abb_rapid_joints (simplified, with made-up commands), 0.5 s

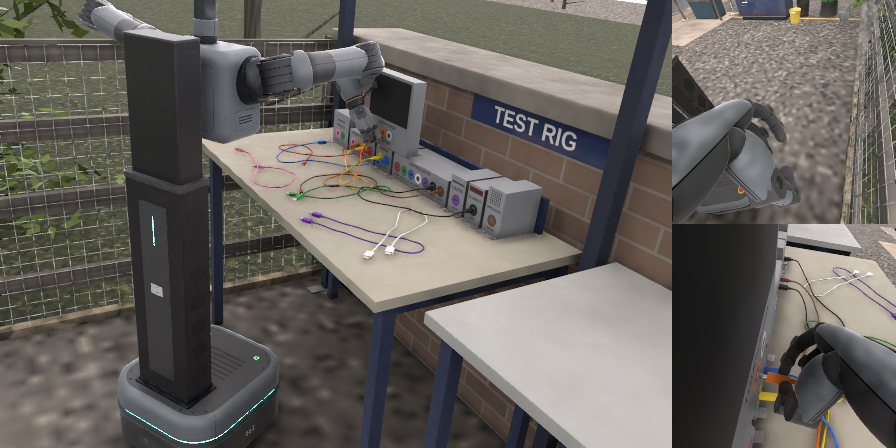R joints 90 46 -101 67 -96 93 2, 622 -251 946, 42 -17 -89, -68 -71 -19, 0, tips 16 35 107, 25 55 109, 6 45 63, -14 43 56. L joints 86 110 -107 120 -86 102 44, 281 439 992, 5 47 -88, 97 18 15, 18, tips 17 -22 108, 26 -71 109, 6 -44 74, -13 -41 66. Torso joints 676. Base. Camera -1252 -1207 1568, 79 46 -41, 53 -85 7
T_ROB_R: MoveAbsJ [89.9,46.5,-101.3,67.3,-96.4,93.4,1.9], v10, fine, tool0;
T_ROB_R: g_MoveTo 0.0;
T_ROB_R: Set_thumb [16.2,34.9,107.4];
T_ROB_R: Set_index [24.7,55.2,108.8];
T_ROB_R: Set_middle [5.6,45.1,63.0];
T_ROB_R: Set_ring [-13.6,43.3,56.2];
T_ROB_L: MoveAbsJ [86.4,110.5,-106.7,119.9,-86.1,102.2,43.9], v10, fine, tool0;
T_ROB_L: g_MoveTo 18.3;
T_ROB_L: Set_thumb [17.2,-22.4,107.6];
T_ROB_L: Set_index [26.1,-70.7,109.0];
T_ROB_L: Set_middle [5.6,-43.6,74.5];
T_ROB_L: Set_ring [-13.1,-40.6,66.5];
Set_torso [676.0];
Set_base [0.0,0.0,0.0];

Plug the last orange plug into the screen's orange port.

T_ROB_R: MoveAbsJ [89.7,46.0,-101.3,65.9,-96.5,93.3,1.0], v20, fine, tool0;
T_ROB_R: Set_thumb [19.9,44.5,103.6];
T_ROB_R: Set_index [23.7,44.5,101.2];
T_ROB_R: Set_middle [5.6,45.1,62.9];
T_ROB_R: Set_ring [-13.5,43.4,56.3];
T_ROB_L: MoveAbsJ [86.4,110.2,-106.7,119.7,-86.0,102.2,44.0], v10, fine, tool0;
T_ROB_L: g_MoveTo 18.4;
T_ROB_L: Set_thumb [17.3,-22.3,107.7];
T_ROB_L: Set_index [26.4,-70.7,108.9];
T_ROB_L: Set_middle [5.6,-44.0,74.2];
T_ROB_L: Set_ring [-13.4,-40.7,65.9];
